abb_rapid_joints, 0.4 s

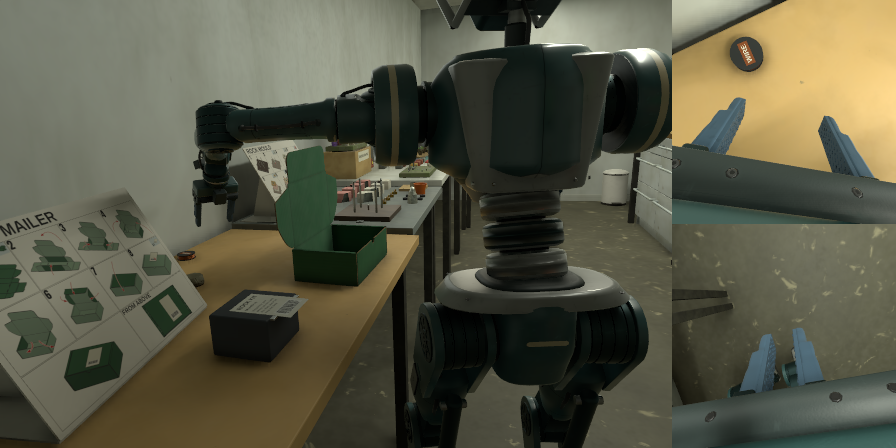R joints 111 55 -123 122 -100 68 -100, 420 -240 135, 20 -5 -98, -22 -98 0, 20. L joints 103 90 -117 76 82 -54 24, 423 682 120, 35 25 -90, 55 -83 -2, 78. Torso joints 402. Base. Camera -823 289 393, 97 4 -24, 3 -100 -6
T_ROB_R: MoveAbsJ [111.4,55.0,-123.3,122.1,-100.2,68.3,-99.7], vmax, fine, tool0;
T_ROB_R: g_MoveTo 19.8;
T_ROB_L: MoveAbsJ [103.4,89.6,-116.6,75.8,82.2,-54.0,24.0], vmax, fine, tool0;
T_ROB_L: g_MoveTo 77.6;
Set_torso [402.0];
Set_base [0.0,0.0,0.0];

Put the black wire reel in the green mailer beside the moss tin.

T_ROB_L: MoveAbsJ [92.6,84.6,-120.2,58.1,96.6,-35.1,15.8], vmax, fine, tool0;
